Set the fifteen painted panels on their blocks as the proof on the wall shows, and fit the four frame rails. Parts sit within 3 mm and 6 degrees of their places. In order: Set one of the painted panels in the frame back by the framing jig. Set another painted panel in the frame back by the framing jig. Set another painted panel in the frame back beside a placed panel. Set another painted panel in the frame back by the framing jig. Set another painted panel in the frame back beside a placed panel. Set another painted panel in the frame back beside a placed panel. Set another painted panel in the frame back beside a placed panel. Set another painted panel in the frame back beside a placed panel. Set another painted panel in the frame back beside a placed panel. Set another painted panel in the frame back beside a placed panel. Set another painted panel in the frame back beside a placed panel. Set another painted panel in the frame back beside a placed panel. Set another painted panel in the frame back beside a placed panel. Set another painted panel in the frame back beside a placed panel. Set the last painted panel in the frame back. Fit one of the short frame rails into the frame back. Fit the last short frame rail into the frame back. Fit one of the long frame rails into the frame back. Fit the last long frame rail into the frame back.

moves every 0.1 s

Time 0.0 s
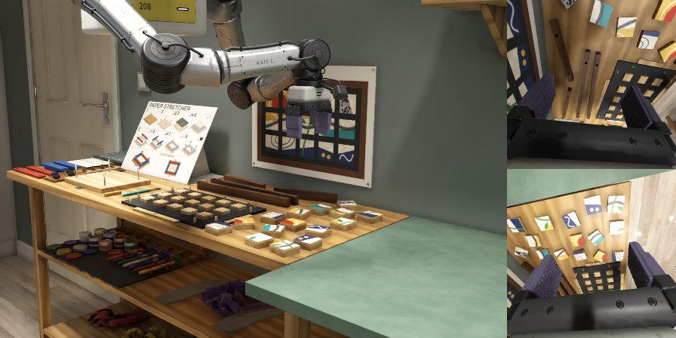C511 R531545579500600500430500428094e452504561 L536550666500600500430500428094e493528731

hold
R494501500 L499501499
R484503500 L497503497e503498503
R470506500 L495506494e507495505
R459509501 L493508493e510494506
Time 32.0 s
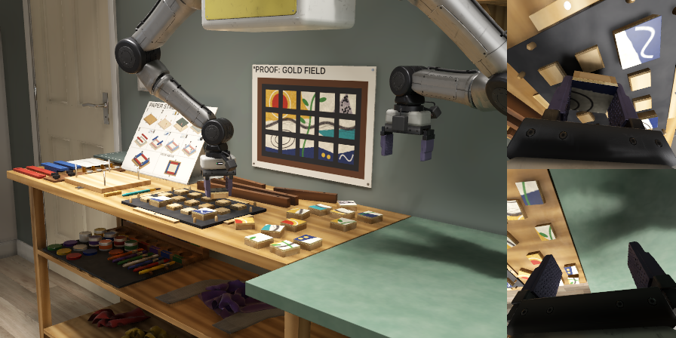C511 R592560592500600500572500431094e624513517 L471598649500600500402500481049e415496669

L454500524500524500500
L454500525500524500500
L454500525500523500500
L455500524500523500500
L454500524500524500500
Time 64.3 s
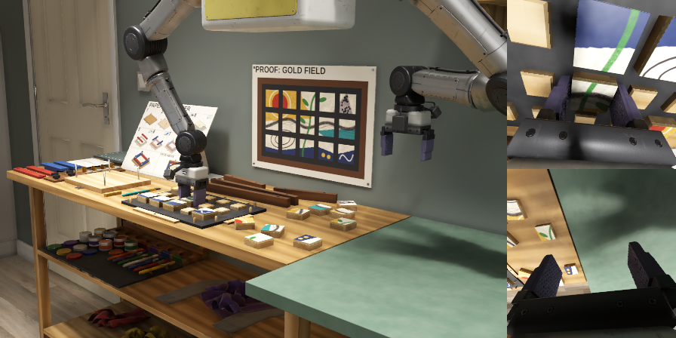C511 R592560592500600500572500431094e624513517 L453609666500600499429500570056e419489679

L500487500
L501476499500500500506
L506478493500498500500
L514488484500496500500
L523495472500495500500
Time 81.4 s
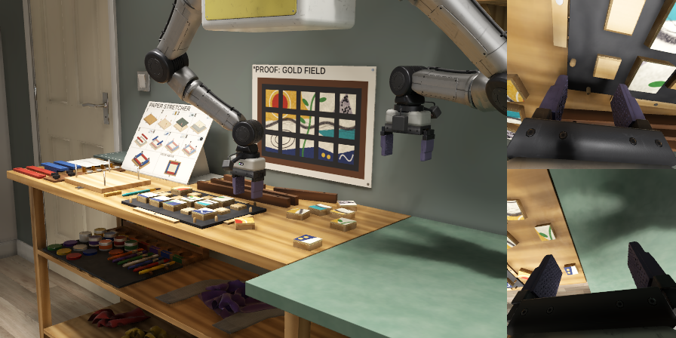C511 R592560592500600500572500431094e624513517 L495600654499600500428500570062e436506678

L544500471500501500500
L545500471
L545500472
L544500471
L544500472
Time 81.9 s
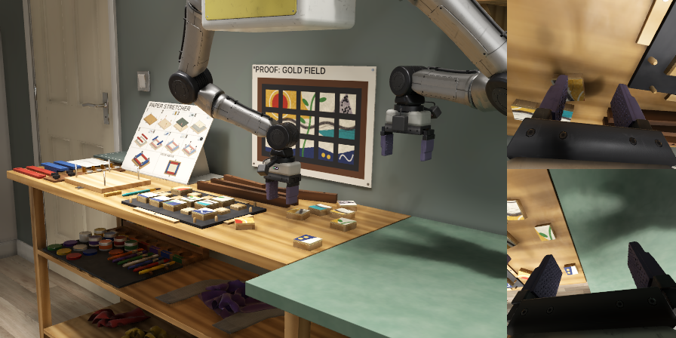C511 R592560592500600500572500431094e624513517 L521600638499600500429500570062e455520671

L544500472
L544500471
L544500471
L544501472500501499500e540515475
L541502473e537512474
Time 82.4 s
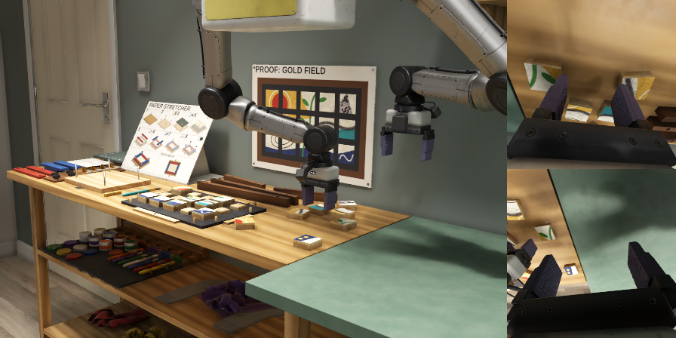C511 R592560592500600500572500431094e624513517 L546600623500600500429500571062e477530660

L537502475
L529502482500500500500
L519503489
L508502495
L502501498
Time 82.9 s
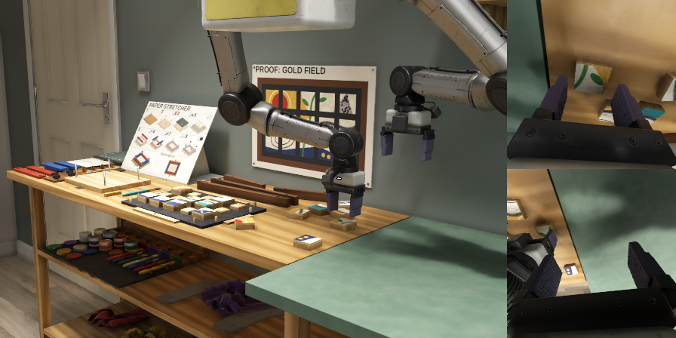C511 R592560592500600500572500431094e624513517 L559602614500600500430500571062e490533652

L500500500
hold
L500502500
L500511500
L499519500
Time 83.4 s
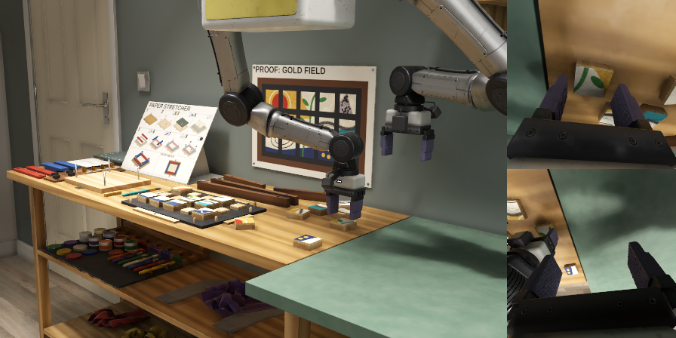C511 R592560592500600500572500431094e624513517 L559605614500600500430500571062e491533651

L499520499
L500517500500500500460
L500510500500500500460
L500504500500500500460
L500501500
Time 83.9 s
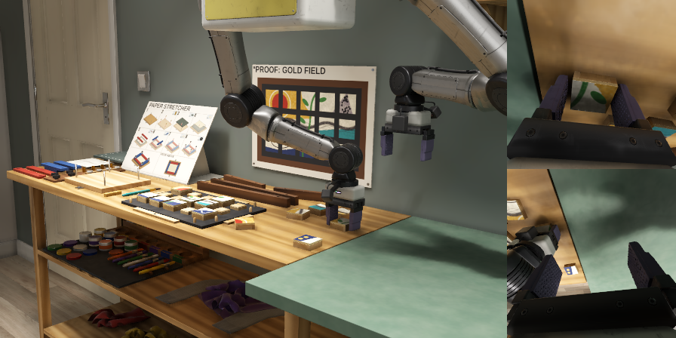C511 R592560592500600500572500431094e624513517 L559611614500600500430500571062e492534648

hold
L500500500500500500460
L500500500500500500490
L500500500500500500490
L500500500500500500490
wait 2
L500488500
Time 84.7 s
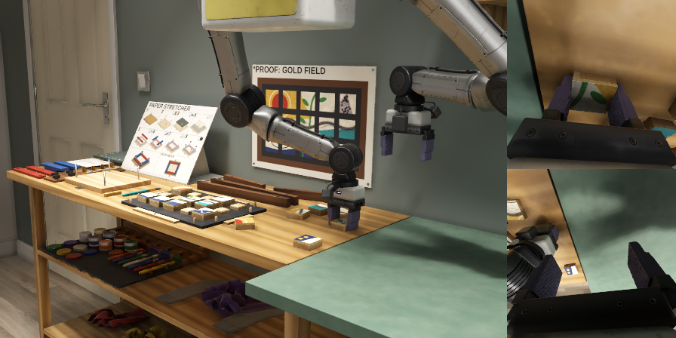C511 R592560592500600500572500431094e624513517 L559611614499600500430500571049e492534648

L499475501
L492472507
L482477513500500500500
L470484520
L462490526
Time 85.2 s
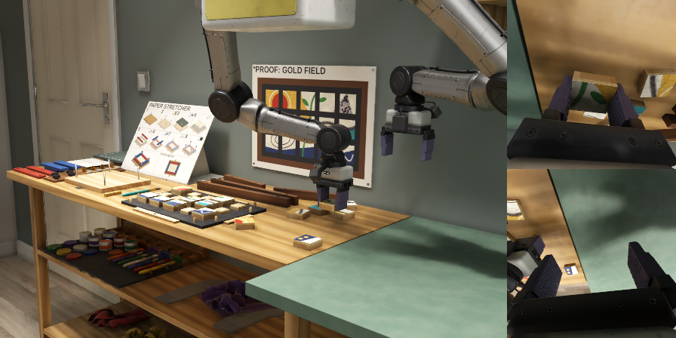C511 R592560592500600500572500431094e624513517 L550598620500600500430500571049e483531657

L457496530
L455499531
L454500531
L454500531e455482519
L455501531500499500500
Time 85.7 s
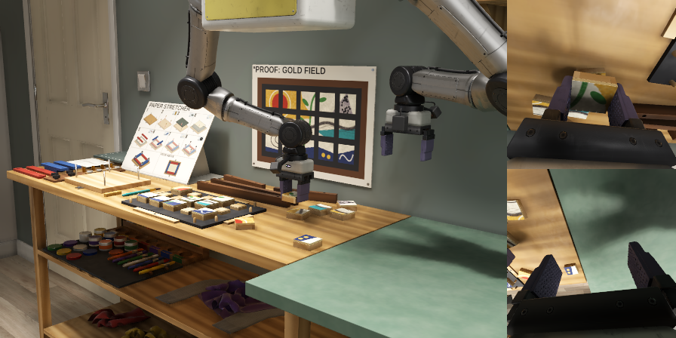C511 R592560592500600500572500431094e624513517 L525598637500600500430500571049e460523670

L455501531
L455500531
L454500532
L454500531
L454500531
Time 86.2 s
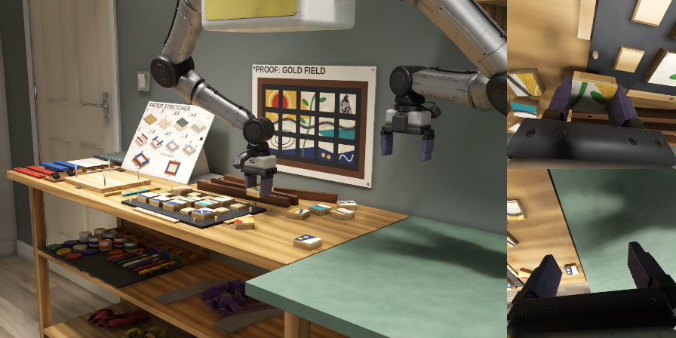C511 R592560592500600500572500431094e624513517 L500598653500600500429500570049e439508678

L455500531
L455500531
L455501531
L455501531
L458502530500499500500
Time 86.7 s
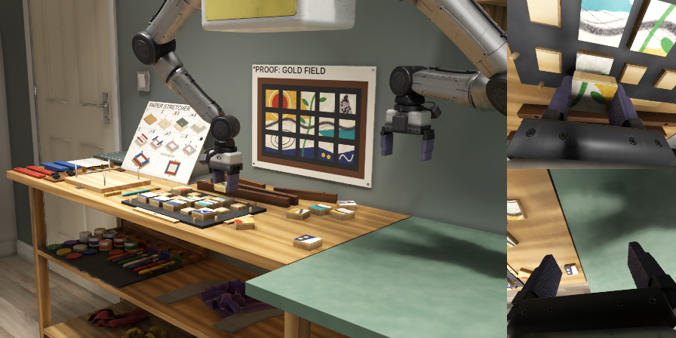C511 R592560592500600500572500431094e624513517 L476598670500600500429500570049e425491683

L462503527
L471504520
L481505513
L491503506
L497501502
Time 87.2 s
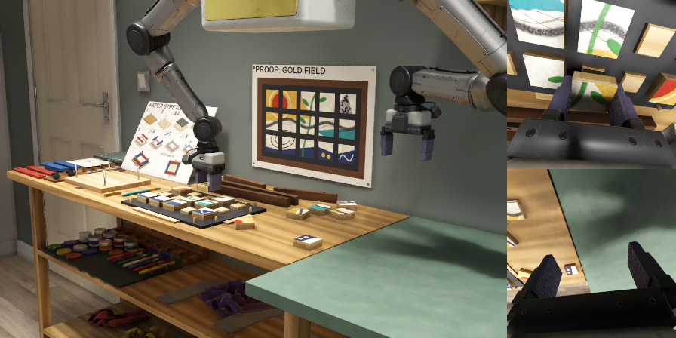C511 R592560592500600500572500431094e624513517 L465600678500600500428500570049e421485683

hold
hold
L501509499500500501500
L500517499
L500517499
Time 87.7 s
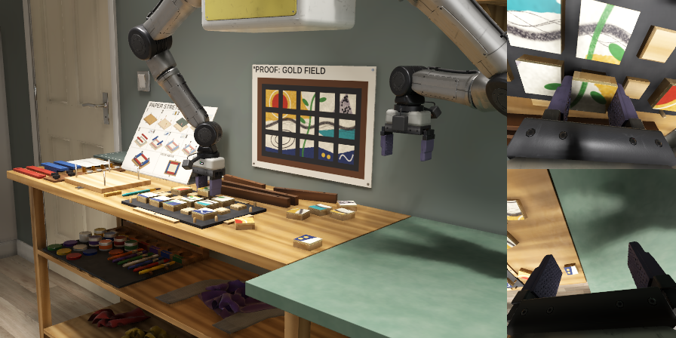C511 R592560592500600500572500431094e624513517 L465604677499600500428500570049e422488683

L500513500
L500510500
L500509499
L500505500
hold
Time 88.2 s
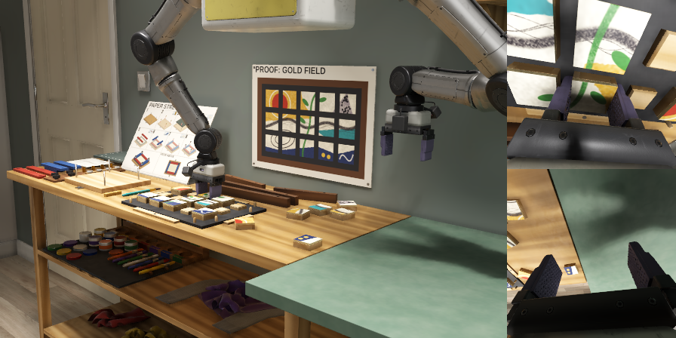C511 R592560592500600500572500431094e624513517 L464609677499600500429500570049e424492682

hold
L500500500500500500510
L500499500500500500507
hold
hold
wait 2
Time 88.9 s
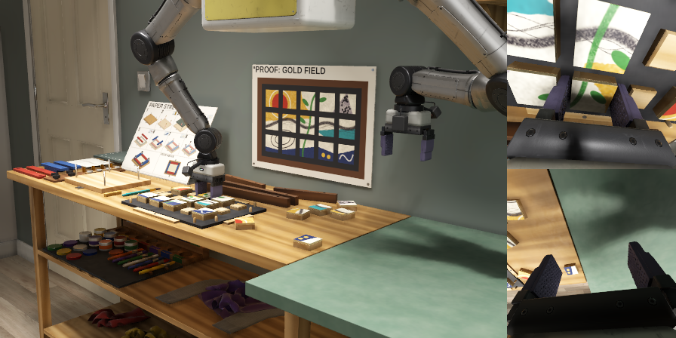C511 R592560592500600500572500431094e624513517 L464609677499600500429500570057e424492682

hold
hold
L500488500
L502476499500500500506
L509478497
L521488492500501500500
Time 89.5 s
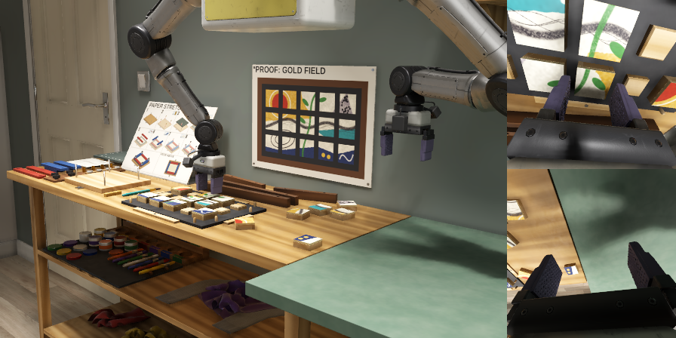C511 R592560592500600500572500431094e624513517 L466601677499600500429499570056e422487683

L535495486
L544498482500502500500
L550499480500502500500
L552500479500502500500
L553500479500502500500
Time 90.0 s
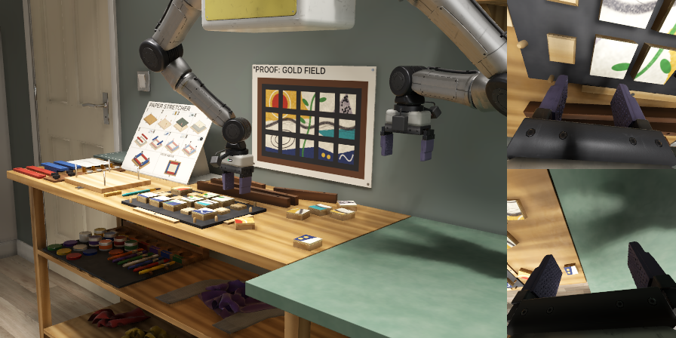C511 R592560592500600500572500431094e624513517 L489600667499600500431500572062e432498683

L553500479500502500500
L553500478500502500500
L552500479500502500500
L552500479500502499500
L553500479500502499500
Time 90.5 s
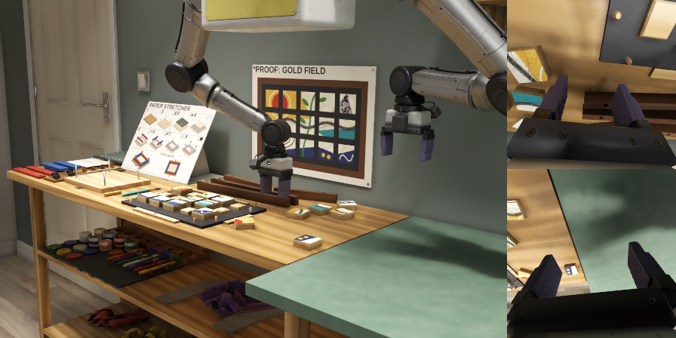C511 R592560592500600500572500431094e624513517 L518600656499600500434500575062e451512680

L553500478500502500500
L552500479500502500500
L552501479500502500500
L552501479500502500500
L550502479500502500500
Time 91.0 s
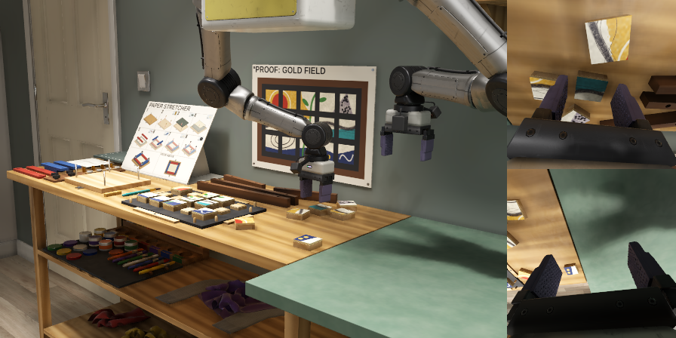C511 R592560592500600500572500431094e624513517 L543600646499600500436500577062e477522673

L544502482500502500500
L533503487
L522503491500501499500
L510502495
hold
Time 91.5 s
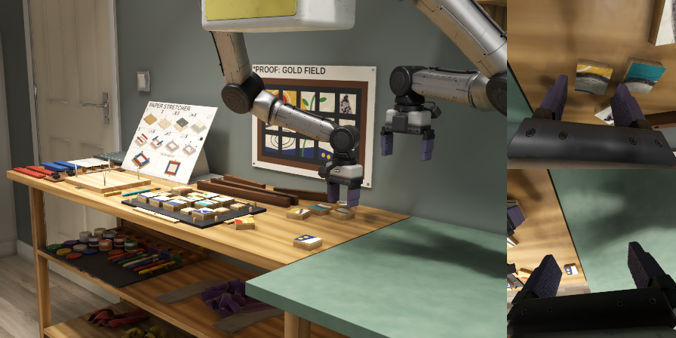C511 R592560592500600500572500431094e624513517 L562602638500600500438500579062e492525666

hold
L499510501
L499520501
L499522500
L500517500500500500460
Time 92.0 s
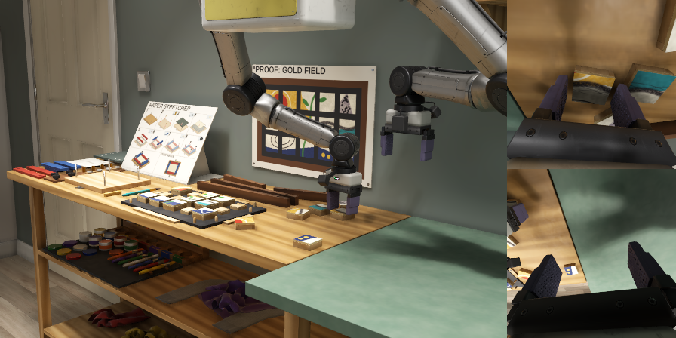C511 R592560592500600500572500431094e624513517 L562608639500600500438500579062e493526664

L500510501501500500460
L500505500501500500460
L500502500500500500460
L500500500500500500460
L500500500500500500490
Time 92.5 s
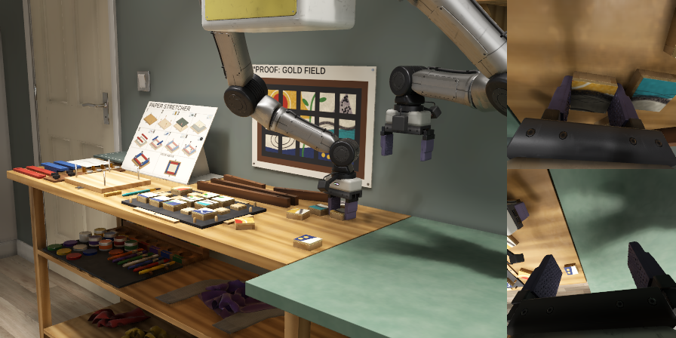C511 R592560592500600500572500431094e624513517 L562611639500600501438499579049e494527662

L500500500500500500490
L500500500500500500490
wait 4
L500488500e495499503
L499476501500499500500
L491472504500493500500
L481476507500485500500
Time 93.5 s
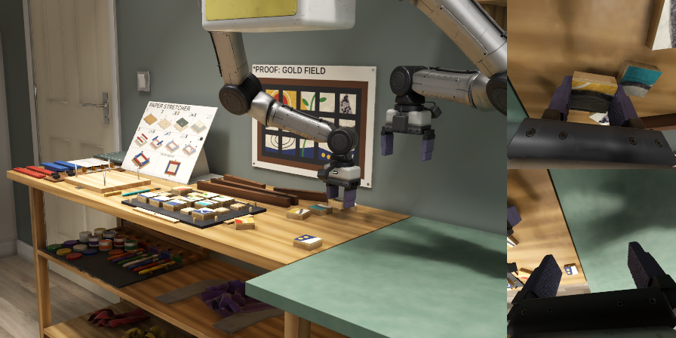C511 R592560592500600500572500431094e624513517 L560602640500600501433500574049e490526666

L468484509499476500500
L460491512500469500500
L454496515500465500500
L452499516500463500500
L451500516500463501500
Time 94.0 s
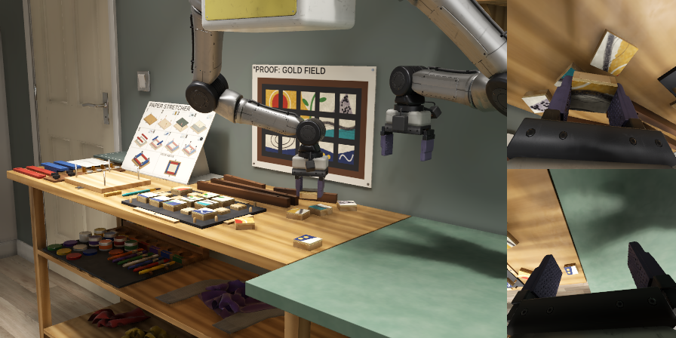C511 R592560592500600500572500431094e624513517 L537598647500600500402500522049e465525668

L452500515500463500500
L452500516500462500500
L451501516500462500500
L452501516500463500500
L451500516500463500500e456484490
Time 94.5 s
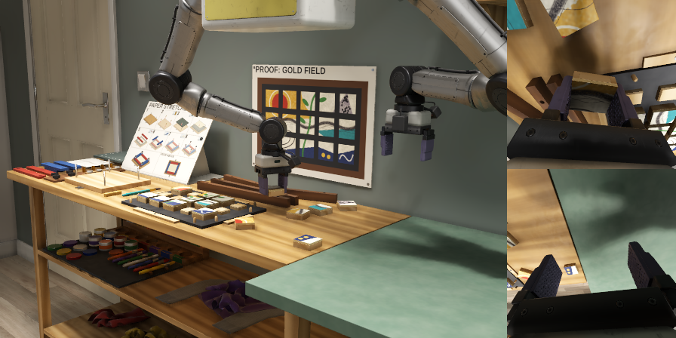C511 R592560592500600500572500431094e624513517 L511598655500600500411500454049e439519665

L451500516500462501500
L452500515501462501500
L453500516501462500500
L452500516500463500500
L451500516500463500500
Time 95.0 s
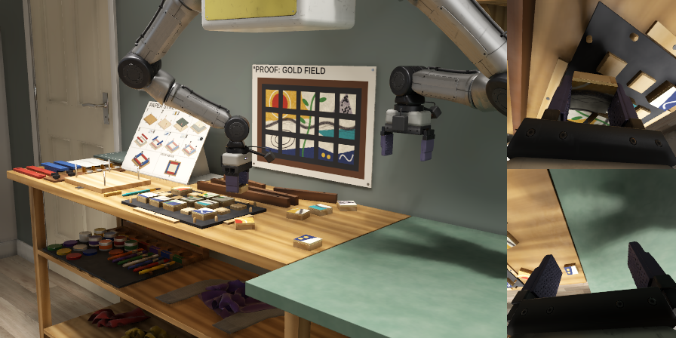C511 R592560592500600500572500431094e624513517 L487598663500600500457500410049e418507660

L452500516500463500500
L452500515500463500500
L452500515500462500500
L452501516501462500500
L452501516501463500500
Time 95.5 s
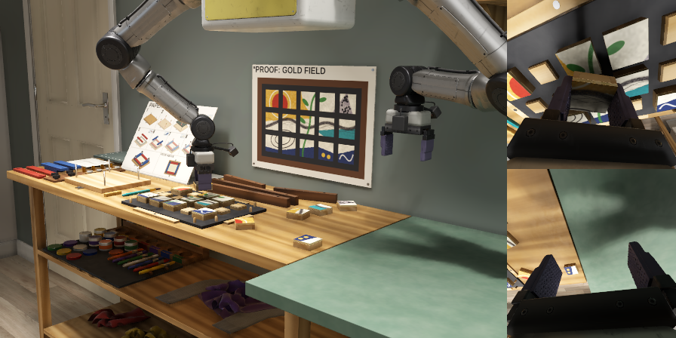C511 R592560592500600500572500431094e624513517 L458598672500600500533500405049e405494657

L455502515500465500500e484484489
L459503513500469500500
L469505509500476500500
L480505506500484501500
L491503503500492501500
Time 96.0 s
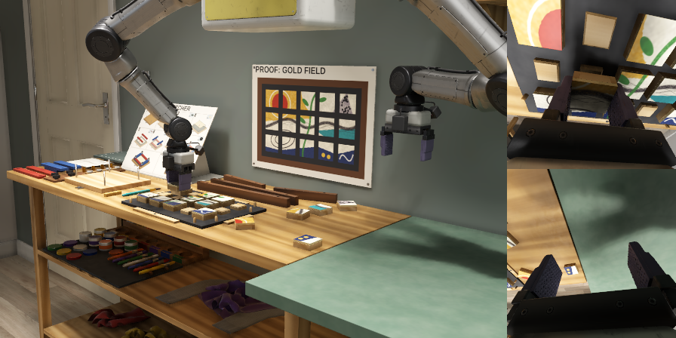C511 R592560592500600500572500431094e624513517 L442600677500600500570500429049e399488652

hold
hold
L500500500
L500502500
L500509500500500499500
L501517499
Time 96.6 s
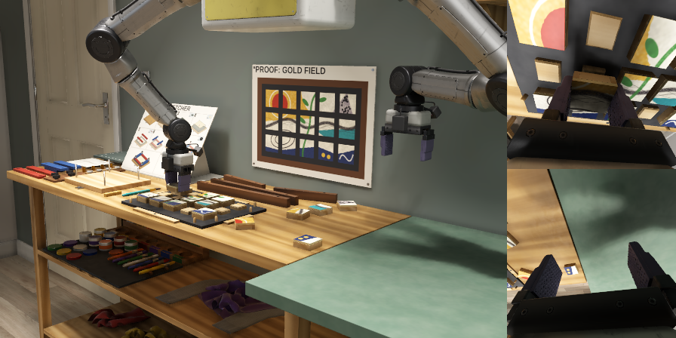C511 R592560592500600500572500431094e624513517 L441601677500600500571500430049e400490652

L500517499501500499500
L500513500
L499510501
L500508500
L500505499
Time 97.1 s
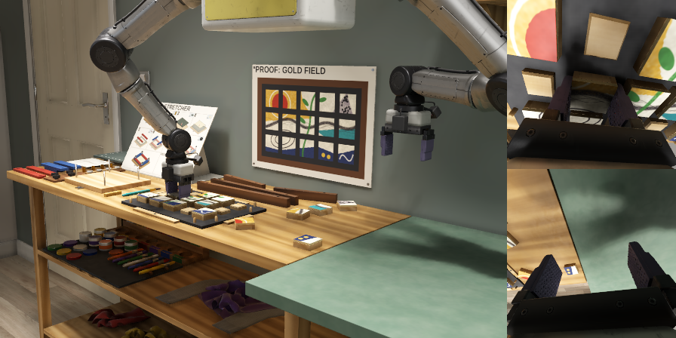C511 R592560592500600500572500431094e624513517 L441609677501600501572500430049e402496649

hold
hold
hold
L500500500500500500510
L500500500500500500507
hold
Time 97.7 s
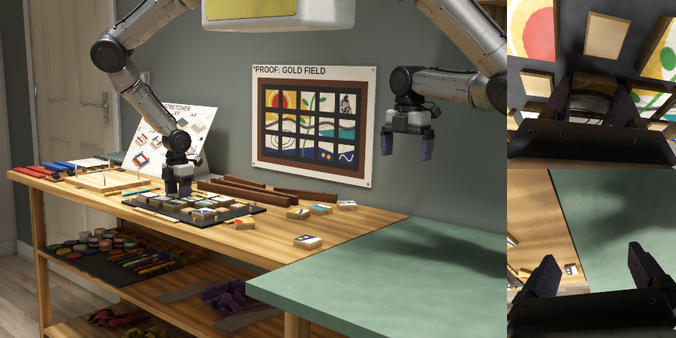C511 R592560592500600500572500431094e624513517 L441609677501600500571500430059e402496649

L500499500
hold
hold
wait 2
L500488500
L502477500500500500506
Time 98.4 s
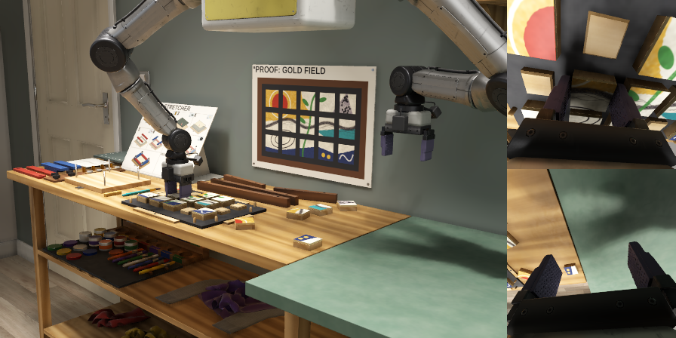C511 R592560592500600500572500431094e624513517 L441607677501600501571500430056e401494650

L509479500500502500500
L522488497500504500500
L537494494500506500500
L547497494500507500500
L553499494500508500500
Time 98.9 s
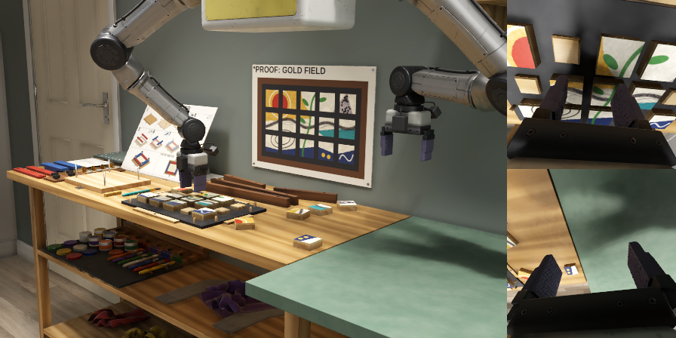C511 R592560592500600500572500431094e624513517 L453600676501600501566500425062e403496651

L555500493500509500500
L556500492500510500500
L556500493500510500500
L556500493500509500500
L556500493500509500500
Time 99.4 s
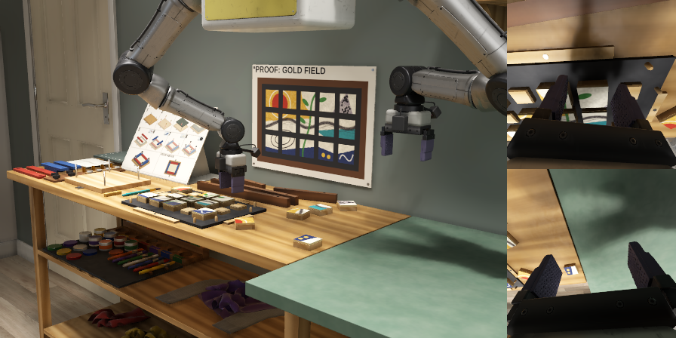C511 R592560592500600500572500431094e624513517 L485600672500600501551500414062e418512651

L556500492500510500500
L556500493499510500500
L556500493499509500500
L556500493500509500500
L556500492500510500500
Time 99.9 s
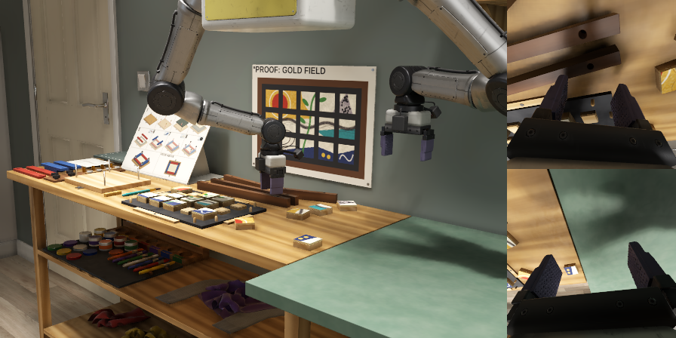C511 R592560592500600500572500431094e624513517 L516600668500600500535500406062e440526653

L556499492500510500500
L556499493500509500500
L556500493500509500500
L555501493500509500500
L555501493500509500500
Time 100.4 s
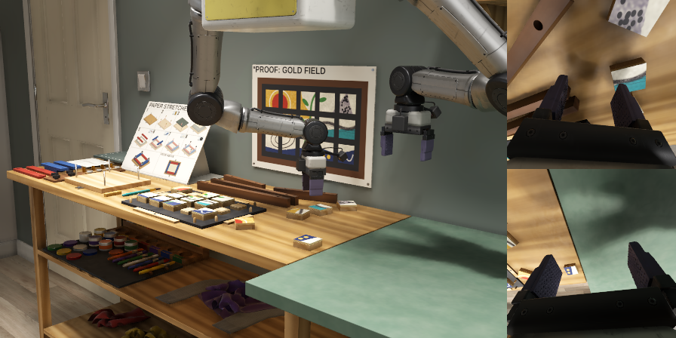C511 R592560592500600500572500431094e624513517 L543600665500600500519500402062e468533653

L552501493500509500500
L547501494500508500500
L535502495500506500500
L524503497500504499500
L511502499
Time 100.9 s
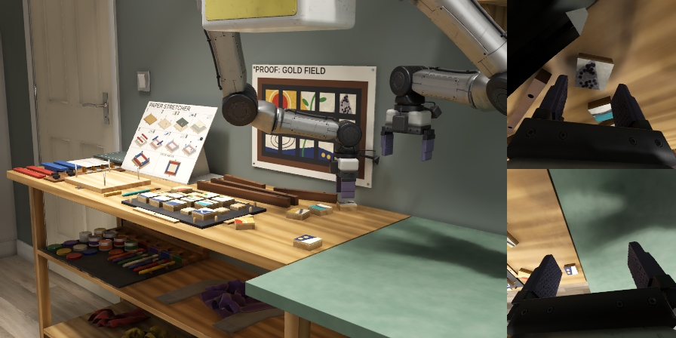C511 R592560592500600500572500431094e624513517 L568601662500600500505500400062e490533652

hold
hold
hold
hold
L500512500
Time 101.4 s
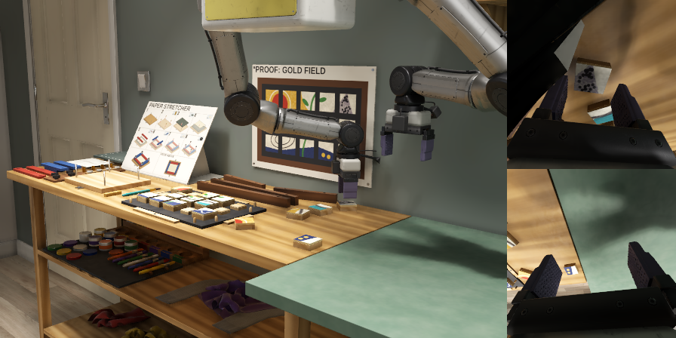C511 R592560592500600500572500431094e624513517 L569602662501600500505500400062e491532652

L500522500
L501522499
L501516500501500500460
L500510501501500500460
L499505500500500500460
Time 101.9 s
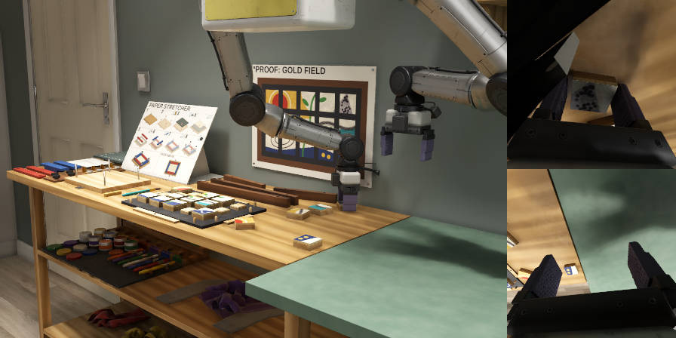C511 R592560592500600500572500431094e624513517 L569611662500600501505501400058e495533650

hold
L500500500500500500460
L500500500500500500490
L500500500500500500490
L500500500500500500490
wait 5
L500487499
L499475499500499500500
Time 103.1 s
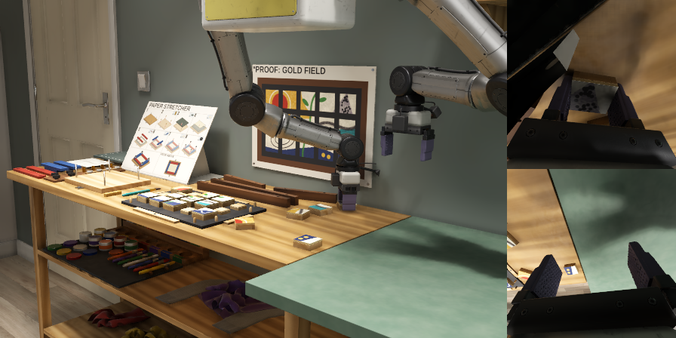C511 R592560592500600500572500431094e624513517 L569609662500600501505501400049e494533650

L491473500500497500500
L480477499500495500500
L467484497500492501500
L458490497499489501500
L453496497499488500500
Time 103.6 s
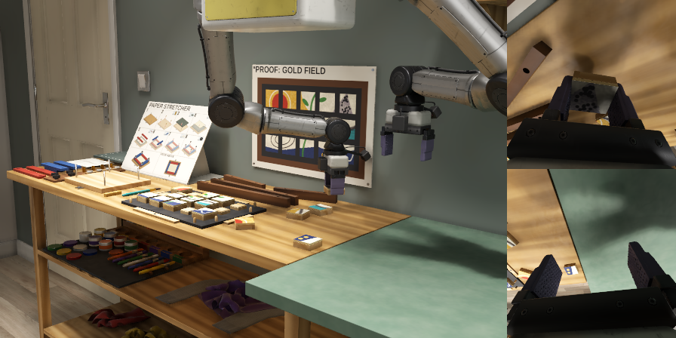C511 R592560592500600500572500431094e624513517 L556598661500600500517500401049e477534651

L451499496500487500500
L450501495500487500500
L450501496500487500500
L449500497500487500500
L450500496500487501500
